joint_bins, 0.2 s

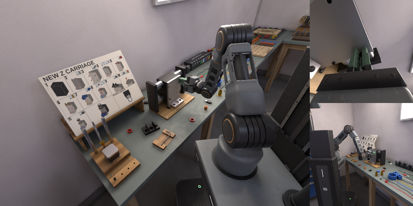R joints 94 41 120 -48 -77 118, 158 -516 172, 67 -74 0, -18 -16 97, 8. Torso joints 479. Base. Camera 337 301 637, 0 -80 -61, -100 6 -8

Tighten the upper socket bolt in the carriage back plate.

128 128 128 128 128 213 0 128 128 128 128
